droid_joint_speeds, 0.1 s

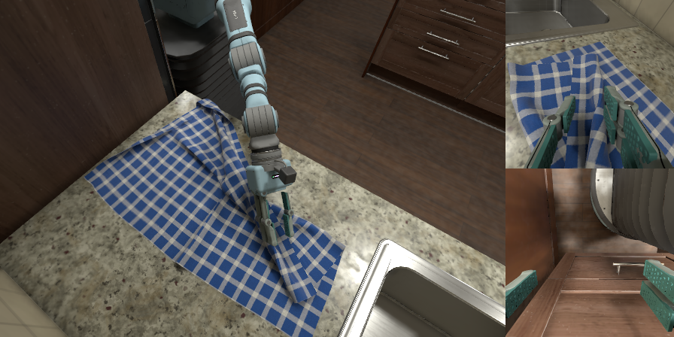R joints -16 13 125 13 -108 8, 222 -252 650, 0 0 -100, 0 100 0, 120. L joints 68 46 33 7 -55 -153, 538 715 960, 52 59 -62, 83 -51 21, 37. Torso joints 244. Camera 747 768 1527, -46 -28 -85, -57 82 3

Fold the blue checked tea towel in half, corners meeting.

[0.00, 0.00, 0.00, 0.00, 0.00, 0.00, 0.00, -0.26, 0.06, 0.10, 0.30, 0.14, -0.03, 0.69, 0.000]
